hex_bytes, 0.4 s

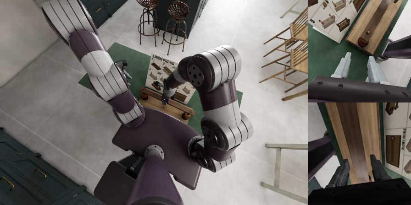R 86 665 276, 0 100 0, 46 0 89, 52. L -174 600 390, 47 88 -5, -11 0 -99, 42. Base. Camera 860, 0 93 36, 100 0 0

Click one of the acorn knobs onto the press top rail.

7F480473680080080066C7BF8007D082881E7B58CB800800800
